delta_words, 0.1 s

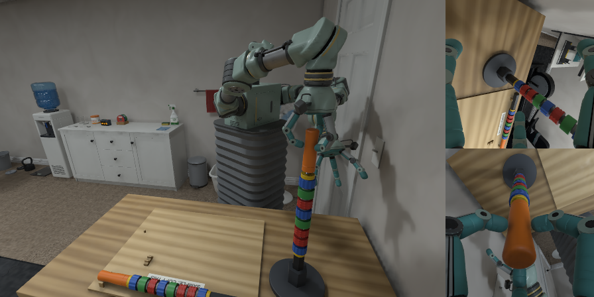R 212 202 522, 0 100 0, -34 0 94, 32, tips 0 -25 132, 21 12 133, -21 12 132. L 369 375 657, 6 78 -63, 56 -55 -62, 142, tips 0 82 147, 71 -41 147, -71 -41 147. Base. Camera 671, -1 35 94, 100 4 0

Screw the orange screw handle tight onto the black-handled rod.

R right 0 ccw 38t500500500i500500500m500500500 L right 0m500500500 B500500500
